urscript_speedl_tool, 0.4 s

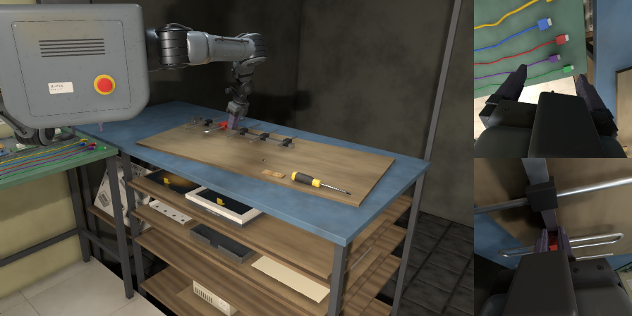R -23 520 1676, -26 94 23, -64 0 -77, 18. L -616 477 1491, 0 100 0, 93 0 36, 94. Base. Camera 568, 0 38 93, 100 0 0

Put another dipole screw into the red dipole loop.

speedl(in_tool([-0.010, 0.000, -0.028, 0.00, 0.00, 0.00]), a=5) # right
rq_move(205) # right
speedl(in_tool([0.001, -0.001, -0.022, -0.01, 0.12, 0.00]), a=5) # left
rq_move(0) # left
set_base([0.000, 0.000, 0.000])
